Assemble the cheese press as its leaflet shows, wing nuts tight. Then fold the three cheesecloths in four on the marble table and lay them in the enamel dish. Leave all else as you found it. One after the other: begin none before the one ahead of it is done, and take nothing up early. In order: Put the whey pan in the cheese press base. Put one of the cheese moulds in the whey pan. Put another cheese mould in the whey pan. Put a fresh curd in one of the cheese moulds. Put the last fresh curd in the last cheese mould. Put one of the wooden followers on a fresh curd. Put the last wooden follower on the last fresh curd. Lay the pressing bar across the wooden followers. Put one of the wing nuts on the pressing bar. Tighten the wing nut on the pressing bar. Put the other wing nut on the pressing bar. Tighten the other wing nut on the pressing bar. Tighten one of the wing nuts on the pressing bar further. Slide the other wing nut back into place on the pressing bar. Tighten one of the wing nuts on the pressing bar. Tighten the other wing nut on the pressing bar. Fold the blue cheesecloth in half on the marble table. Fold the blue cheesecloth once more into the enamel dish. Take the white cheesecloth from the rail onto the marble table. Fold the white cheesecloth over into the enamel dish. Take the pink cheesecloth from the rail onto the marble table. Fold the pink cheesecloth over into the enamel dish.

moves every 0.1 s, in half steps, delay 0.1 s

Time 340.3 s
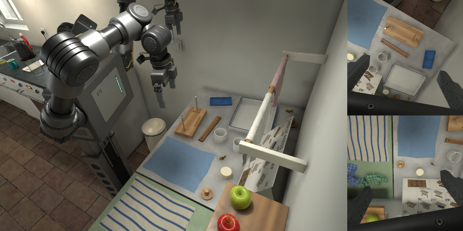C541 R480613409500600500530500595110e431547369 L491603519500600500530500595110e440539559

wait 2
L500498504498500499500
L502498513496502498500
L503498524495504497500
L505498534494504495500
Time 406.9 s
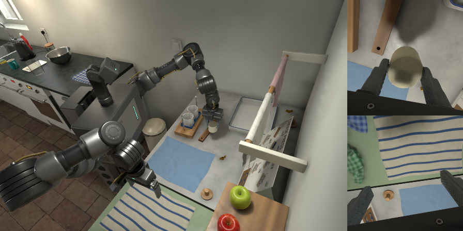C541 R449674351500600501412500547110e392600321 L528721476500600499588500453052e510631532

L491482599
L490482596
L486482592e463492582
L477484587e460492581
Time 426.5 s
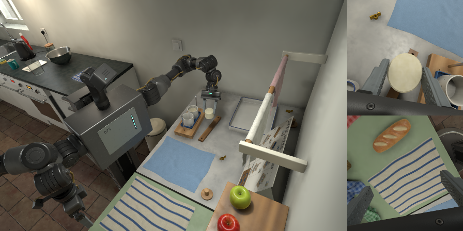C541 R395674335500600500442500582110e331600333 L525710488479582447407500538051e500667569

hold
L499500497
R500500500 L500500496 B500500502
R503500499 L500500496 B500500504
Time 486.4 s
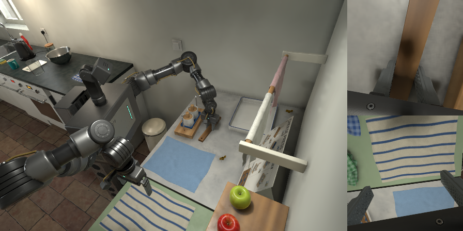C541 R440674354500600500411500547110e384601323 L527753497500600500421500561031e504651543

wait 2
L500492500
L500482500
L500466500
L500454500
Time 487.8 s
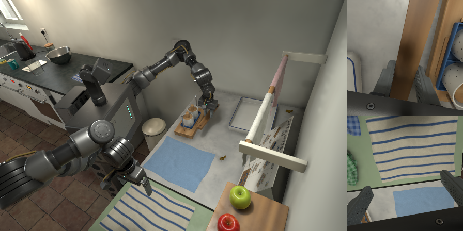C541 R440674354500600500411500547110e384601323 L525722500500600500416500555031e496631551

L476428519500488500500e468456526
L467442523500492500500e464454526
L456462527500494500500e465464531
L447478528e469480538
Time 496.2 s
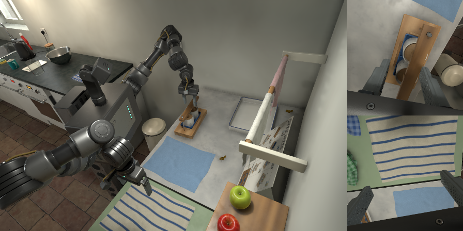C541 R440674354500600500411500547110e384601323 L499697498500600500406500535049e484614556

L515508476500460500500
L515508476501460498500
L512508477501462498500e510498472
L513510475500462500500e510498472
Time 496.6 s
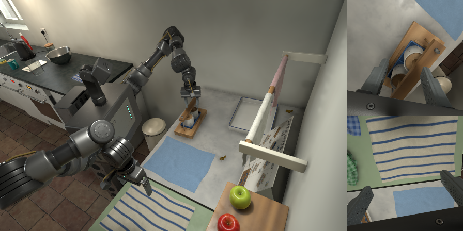C541 R440674354500600500411500547110e384601323 L502699494500600500401500512052e486615552

L513508475500462500500
L515508476500462500503
L514508478500462500500
L514510478500460500500
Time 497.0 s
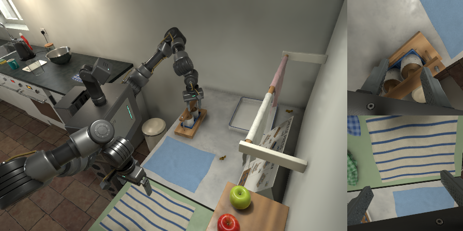C541 R440674354500600500411500547110e384601323 L505701488500600500402500482053e490615545

L513510475501460498500
L513508475499462497500
L513508475498462499500
L515508476500462500500
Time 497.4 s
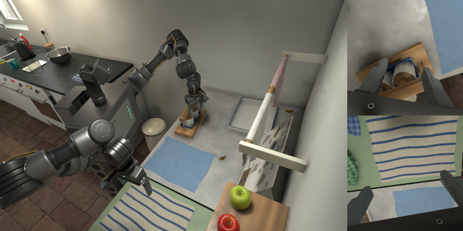C541 R440674354500600500411500547110e384601323 L507702484500600500409500459055e492616541

L515510476500462500500
L515508476500462500503
L513510475500460500500e509504475
L513508475500460500500
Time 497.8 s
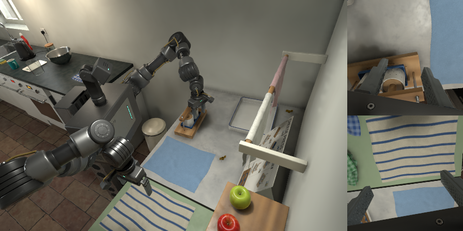C541 R440674354500600500411500547110e384601323 L511704479500600500423500436055e494618537

L513508475501462498500
L514508478500462500500
L514510478500462500500
L515508476498462499500
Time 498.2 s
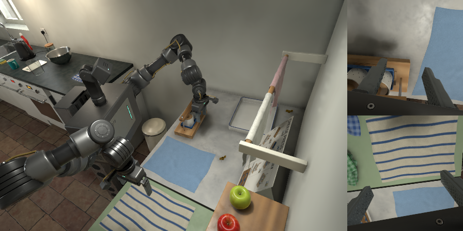C541 R440674354500600500411500547110e384601323 L514706474500600500447500415058e497620530

L513508475501462498500
L513508475500460500503
L513510475500460500500e503498472
L514512478500462500500e498492470
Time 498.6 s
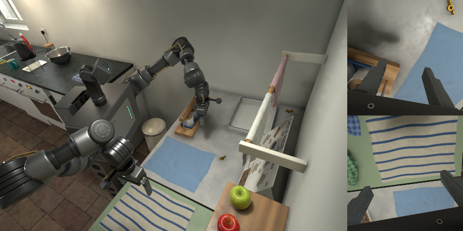C541 R440674354500600500411500547110e384601323 L516708469500600500471500404058e498622525

L514512478501462498500e500496470
L512514477500462500500e506510476
L512514477498460499500
L514518478500460500500
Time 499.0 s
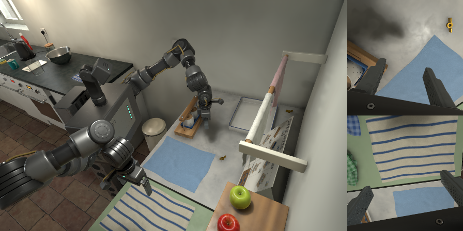C541 R440674354500600500411500547110e384601323 L519711464500600500498500400061e499623519

L513518480501462498500
L512518477501462498500
L512516477498462499500
L513516480500460500500
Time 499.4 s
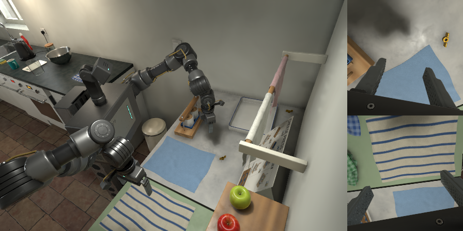C541 R440674354500600500411500547110e384601323 L522714460500600501525501403061e501627514

L513516480500462500500
L511518479500462500500
L512518477500462500500
L514518478500460500500
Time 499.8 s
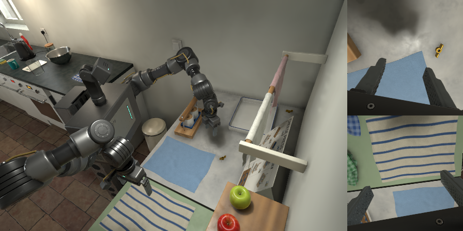C541 R440674354500600500411500547110e384601323 L524718455500600500550501414061e502632509

L514518478501462498500e502514474
L513518480499462497500e500506475
L511518479500462500500e497502471
L511516479500460500500
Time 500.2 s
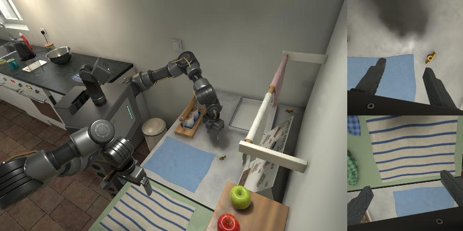C541 R440674354500600500411500547110e384601323 L527721451500600500572500430061e503634504

L512516477500460500500
L514518478499462497500
L514518478498462499500
L513518480500462500500
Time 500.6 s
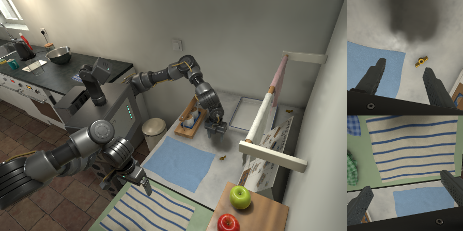C541 R440674354500600500411500547110e384601323 L529725446500600500588500452061e503638499

L513516480500462500500
L512518477500462500500
L512518477500460500500
L511518479501460498500e494514468
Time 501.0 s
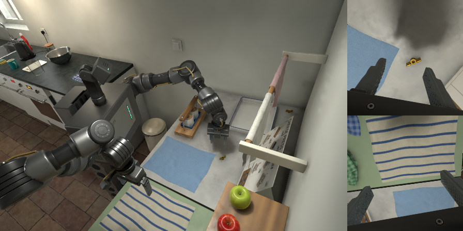C541 R440674354500600500411500547110e384601323 L532728442500600500597500478061e503643493

L513516480501462498500e492506469
L511516479500462500500e492510469
L513518480500462500500
L511524483500464500500
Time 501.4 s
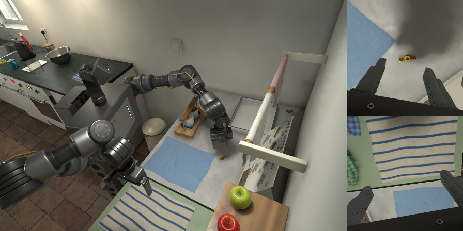C541 R440674354500600500411500547110e384601323 L534731438500600500600500501061e502644488

L509530487500468500500
L505534491498472499500
L503536495499476497500
L501532498501482498500
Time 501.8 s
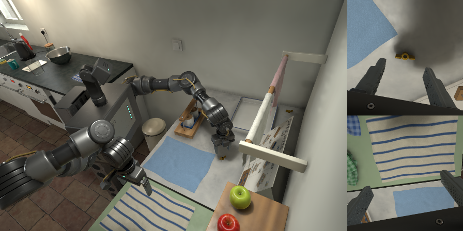C541 R440674354500600500411500547110e384601323 L536738435500600500596500527061e502652483

L501526498500488500500
L500516500500492500500
L500508500
hold
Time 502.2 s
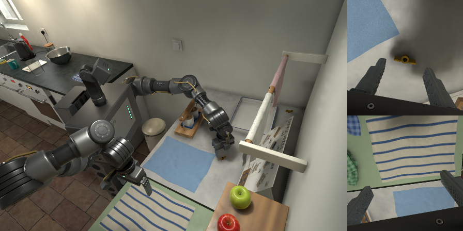C541 R440674354500600500411500547110e384601323 L536743435500600501594500535061e502655483

hold
hold
L500504500
L500508500
L500514500
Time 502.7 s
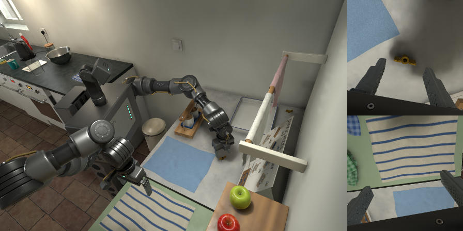C541 R440674354500600500411500547110e384601323 L536743435500600500594500535061e502656482

L500520500
L500528500
L500532500
L500528500498500499500
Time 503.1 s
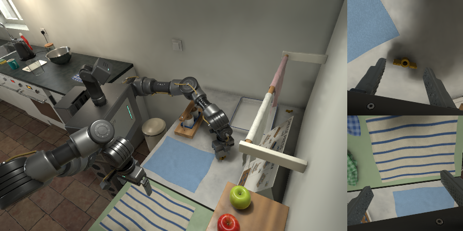C541 R440674354500600500411500547110e384601323 L536748435500600501594500535061e502659482

L500524500
L502518501
L500512500
hold
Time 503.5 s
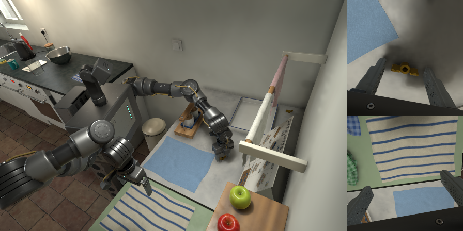C541 R440674354500600500411500547110e384601323 L536752435500600500594500535061e502662482

hold
hold
L500500500500500500490
hold
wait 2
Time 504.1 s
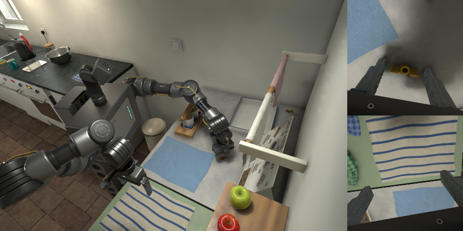C541 R440674354500600500411500547110e384601323 L536753435500600500594500535053e502662482

L499500502500500500492
hold
hold
hold
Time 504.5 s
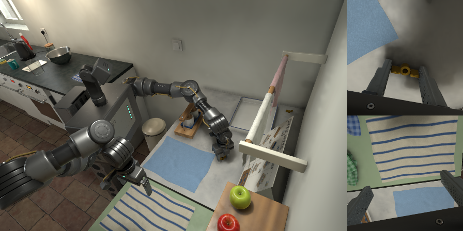C541 R440674354500600500411500547110e384601323 L536753435500600500594500535043e502662482

L500500500500500500496
hold
L500500500500500500494
hold
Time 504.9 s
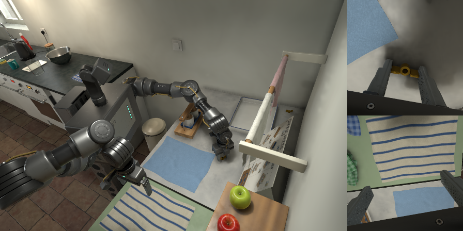C541 R440674354500600500411500547110e384601323 L536753435500600500594500535041e502662482

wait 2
L500492500
L500482500
L502466501
L499452502500498500500
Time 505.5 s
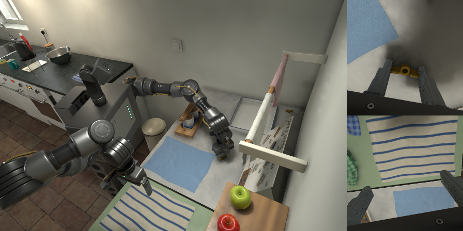C541 R440674354500600500411500547110e384601323 L536751435500600500594500535041e502660482

L495440509500496500500
L485438519499492502500e507450531
L475438534499488502500e509436552
L463444548500482500500e510438571
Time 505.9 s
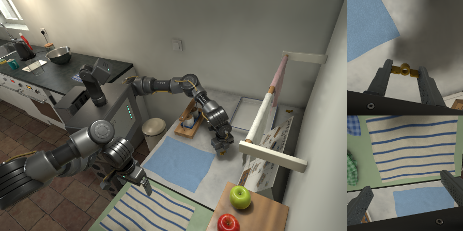C541 R440674354500600500411500547110e384601323 L535739437500600500592500538041e503650489

L455448560500478500500e508440579
L449450566501476503500e504444583
L450452569501476503500e499448583
L448452568501476503500e492444579
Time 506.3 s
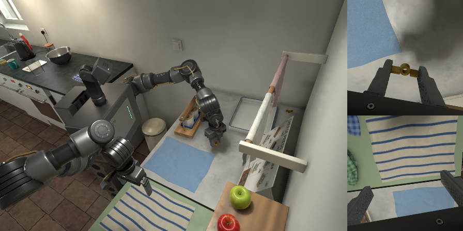C541 R440674354500600500411500547110e384601323 L526729449500600500586500552041e504639506

L448452570502474501500e489448578
L446452569502474501500e486456578
L448452570499474502500e483462579
L448450570499476502500e474450575
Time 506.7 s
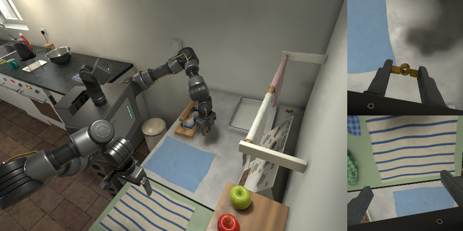C541 R440674354500600500411500547110e384601323 L515719463501600500575500566041e502629522

L448452570501476503500e470450570
L447452567502476501500e469458572
L446458564502476501500e472472571
L446464560502480501500e472478566
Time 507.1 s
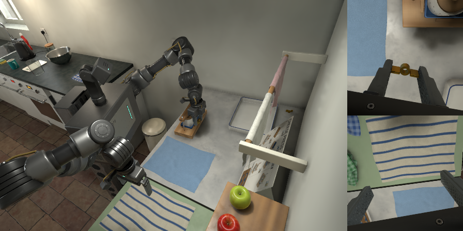C541 R440674354500600500411500547110e384601323 L505710476501600500563500578041e496621536

L443476553501486503500e475484557
L440486545e478488550
L440494536499496502500e481490540
L446500530e485496528
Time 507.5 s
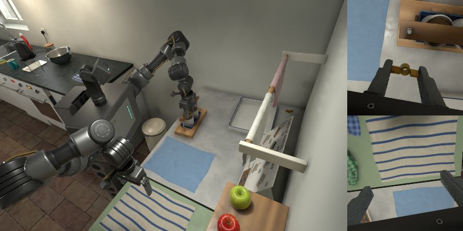C541 R440674354500600500411500547110e384601323 L493705487500600500557500582041e491618547

L456506524e487496516
L468512517e480476503
L482516509e481466490
L492516503e485470485
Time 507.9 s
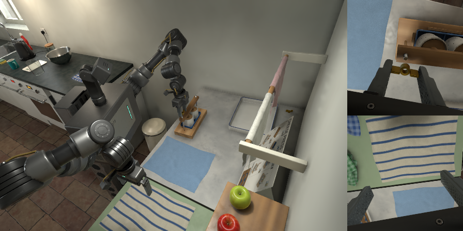C541 R440674355500600500411500547110e384601323 L485707491500600500556500583041e488614549

L498512499500500500500e493484487
L502506501
L502504501
hold
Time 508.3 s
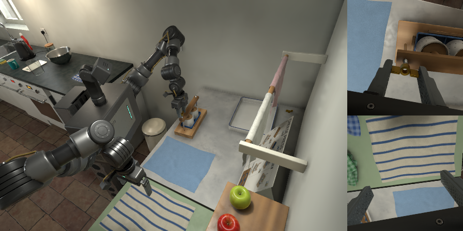C541 R440674354500600500411500547110e384601323 L485709491500600500556500583041e487612547

hold
L498498499
hold
L500500500500502500500
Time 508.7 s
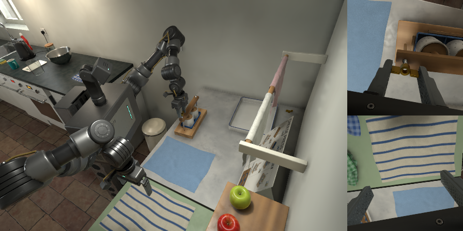C541 R440674354500600500411500547110e384601323 L485709491500600500556500583041e487612547

L499504502500504500500
L497506501500506500500
L497506501500508500500
L498504499
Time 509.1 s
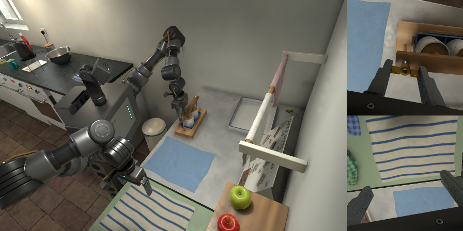C541 R440674354500600500411500547110e384601323 L484710491500600500559500581041e487613547

L498502499500504500500
hold
L500500500
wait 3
L500502500
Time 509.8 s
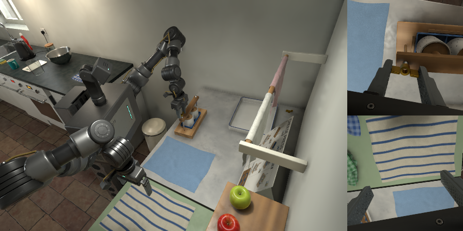C541 R440674354500600500411500547110e384601323 L484711491500600500560500580041e488613547

L502504501
L502506501
hold
L499504502
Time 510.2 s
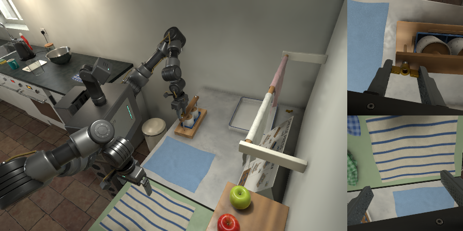C541 R440674354500600500411500547110e384601323 L484712491500600500560500580041e488614547

hold
hold
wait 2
L501502498
hold
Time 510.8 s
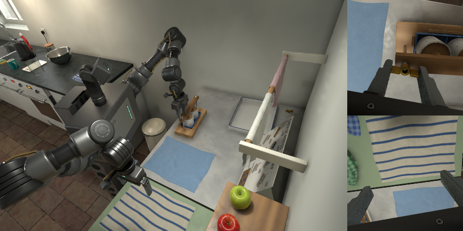C541 R440674354500600500411500547110e384601323 L484712491500600500560500580041e488614547

L500504500
hold
hold
hold
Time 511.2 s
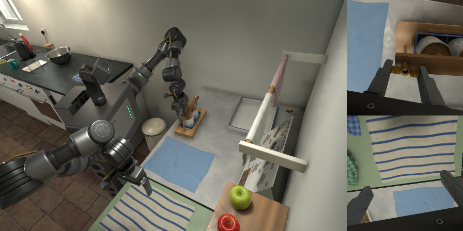C541 R440674354500600500411500547110e384601323 L484713491500600500560500580041e489615546

hold
L500502500
L500504500
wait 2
L498500499
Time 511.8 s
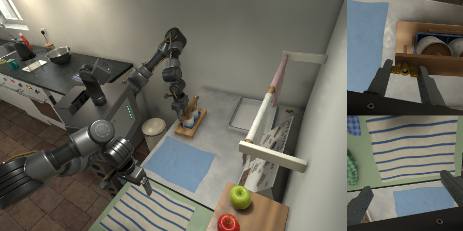C541 R440674354500600500411500547110e384601323 L484713491500600500560500580041e489615546

hold
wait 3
L502502501
L502504501
hold
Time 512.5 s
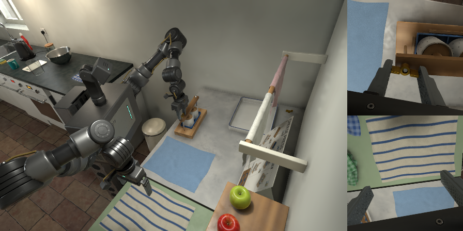C541 R440674354500600500411500547110e384601323 L484713491500600500560500580041e489615546

hold
hold
L500500500500514500500
L500500500500528500500
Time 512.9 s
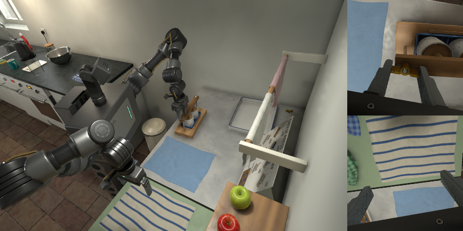C541 R440674354500600500411500547110e384601323 L484714491500600500560500580041e489615546

L500500500500538500500
L500500500500538500500e498498499
L500500500500538500500
L500500500500538500500
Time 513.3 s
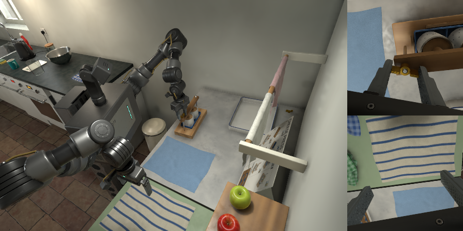C541 R440674354500600500411500547110e384601323 L484714491500600500579500562041e489615546

L500500500500538500500
L500500500500538500500
L500500500500536500500
L500500500500536500500
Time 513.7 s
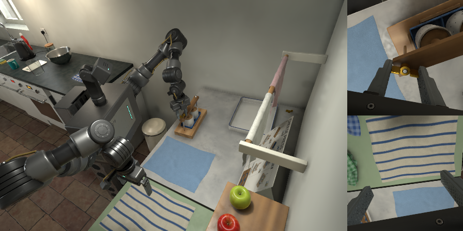C541 R440674354500600500411500547110e384601323 L484714491500600500591500542041e490616546

L500500500500538500500
L500500500500538500500e500498500
L500500500500538500500
L500500500500536500500
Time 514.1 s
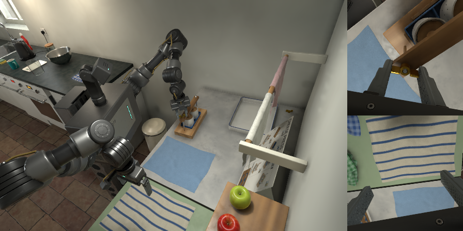C541 R440674354500600500411500547110e384601323 L485714491500600500599500514041e490616546

L500500500500536500500
L500500500500538500500
L500500500500538500500
L500500500500536500500e498498499
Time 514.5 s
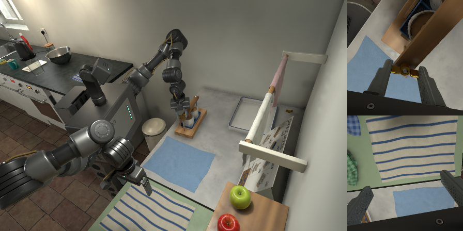C541 R440674354500600500411500547110e384601323 L485714491500600500599500488041e491617546

L498500499500536500500
L497500501500538500500
L497500501500538500500
L497500501500538500500
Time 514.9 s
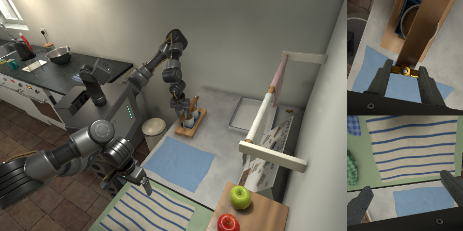C541 R440674354500600500411500547110e384601323 L485714491500600500594500466041e490617546

L497500501500538500500
L497500501500534500500
L497500501500522500500
hold
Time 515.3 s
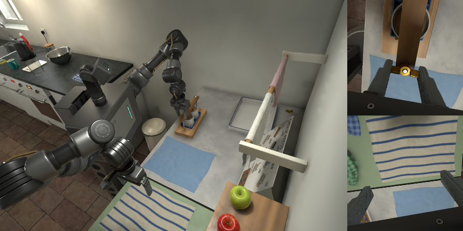C541 R440674354500600500411500547110e384601323 L485714491500600500581500441041e491618546

hold
hold
L497502501500514500500e498496499
L497502501500528500500
